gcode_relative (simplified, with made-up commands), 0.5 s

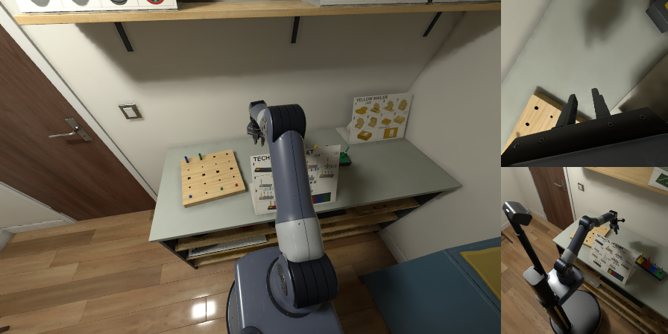R 698 -21 989, 14 -9 -99, -55 -84 0, 30. Base. Head -9 49. Camera 18 140 1598, 64 -11 -76, -16 -99 0

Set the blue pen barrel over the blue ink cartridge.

G91 G1 X0.2 Y1.4 Z-0.1
M100 (base) -10.6 120.6 0.0
